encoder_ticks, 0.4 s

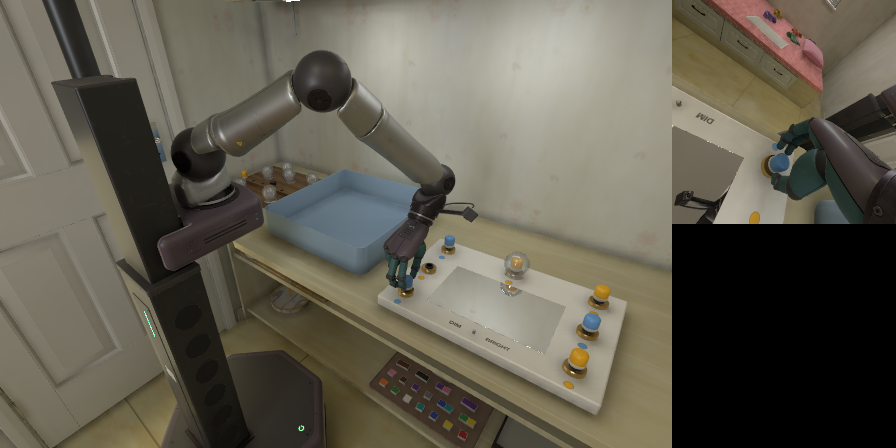R joints 71 64 32 80 128 -83 -15, 281 -415 72, 0 1 -100, -99 10 0, 34, tips 12 22 124, 24 71 125, 6 70 125, -10 41 59, -22 41 53. Torso joints 708. Base. Camera -306 -753 606, 63 60 -49, 66 -75 -5
2857,2778,2413,2956,3501,1102,1876,34,12,22,124,24,71,125,6,70,125,-10,41,59,-22,41,53,708,0,0,2048

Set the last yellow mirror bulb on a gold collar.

2858,2707,2424,3063,3406,1162,1779,36,14,21,125,24,72,125,6,72,125,-10,41,63,-22,40,58,708,0,0,2048
